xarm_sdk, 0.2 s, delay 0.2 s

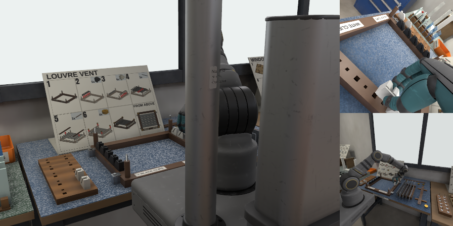R 455 -160 63, 0 0 -100, 0 100 0, 11, tips 13 27 104, 18 50 105, 4 51 105. Base. Camera -446 440 421, 83 -49 -26, -51 -86 -1
arm.set_servo_cartesian([455.0, -159.7, 63.3, -179.9, 0.1, -179.7])
arm.set_gripper_position(118)
arm.move_thumb(13.2, 26.7, 104.2)
arm.move_index(17.8, 50.5, 104.9)
arm.move_middle(4.0, 50.5, 105.1)
base.move(0.0, 0.0, 0.0)

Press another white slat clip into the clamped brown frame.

arm.set_servo_cartesian([454.1, -158.0, 48.7, -179.9, 0.1, -178.8])
arm.set_gripper_position(0)
arm.move_thumb(14.2, 41.0, 99.4)
arm.move_index(17.3, 42.0, 102.0)
arm.move_middle(3.4, 44.9, 102.3)
base.move(0.1, 0.3, 0.0)
